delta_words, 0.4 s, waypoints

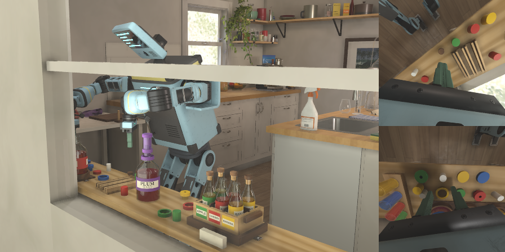R -693 486 2253, 0 100 0, 87 0 -50, 44. L -288 430 1880, -1 100 0, -9 0 -100, 0. Base. Camera 599, 0 18 98, 100 0 0

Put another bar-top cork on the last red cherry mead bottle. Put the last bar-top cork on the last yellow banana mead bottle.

R left 101 up 22 away 118 ccw 9 L down 95 away 4 tipaway 2 cw 10 tipleft 11 open 36
